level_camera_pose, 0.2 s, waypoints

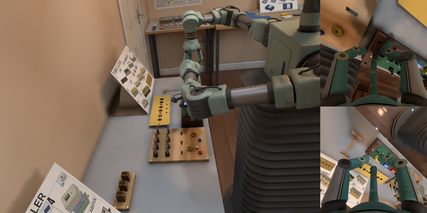R 117 532 1215, 0 100 0, 12 0 -99, 25, tips 0 -20 147, 18 10 146, -18 10 147. L 79 675 943, 0 100 -3, -83 2 56, 40, tips 0 28 146, 24 -14 146, -24 -14 146. Base. Camera 732, -6 54 84, 99 11 0
R529633554500600500512500401025t500500500i500500500m500500500 L520669486500600497417502556040t500500500i500500500m500500500 B500500500

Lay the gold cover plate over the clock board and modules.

R529633554500600500511500401025t500501499i500500501m501499500 L520661486500600497417502556041
